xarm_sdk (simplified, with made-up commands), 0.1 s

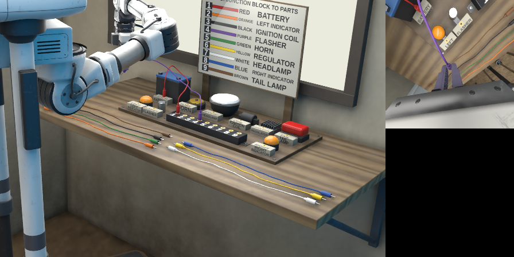R 626 465 174, 1 1 -100, -23 -97 -1, 10. Base. Camera -218 -1372 727, 49 80 -36, 86 -51 5
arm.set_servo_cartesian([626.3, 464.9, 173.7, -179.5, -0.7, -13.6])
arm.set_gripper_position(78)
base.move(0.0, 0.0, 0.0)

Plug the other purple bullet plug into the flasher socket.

arm.set_servo_cartesian([635.6, 449.4, 172.6, -179.8, -8.2, -7.0])
arm.set_gripper_position(1)
base.move(0.1, 0.0, 0.0)
